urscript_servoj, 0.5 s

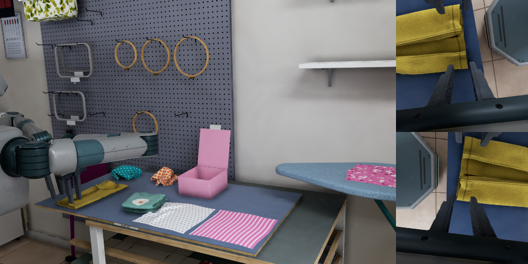R joints 86 24 -91 141 77 -90 31, 389 -45 63, 12 9 -99, 99 -8 12, 32. L joints 94 29 -99 141 78 -81 19, 399 75 63, 12 -9 -99, -99 7 -12, 32. Torso joints 525. Base. Camera -734 -1326 657, 85 49 -20, 49 -87 -4
servoj([1.5095, 0.4196, -1.5819, 2.4539, 1.3519, -1.5685, 0.5354]) # right
rq_move(191) # right
servoj([1.6427, 0.5110, -1.7249, 2.4652, 1.3680, -1.4088, 0.3297]) # left
rq_move(190) # left
set_torso([0.525])
set_base([0.000, 0.000, 0.0000])

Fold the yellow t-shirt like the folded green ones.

servoj([1.4697, 0.4131, -1.6173, 2.4409, 1.2894, -1.5623, 0.5314]) # right
servoj([1.6023, 0.5028, -1.7558, 2.4560, 1.3052, -1.4039, 0.3356]) # left
set_base([0.000, 0.000, 0.0004])
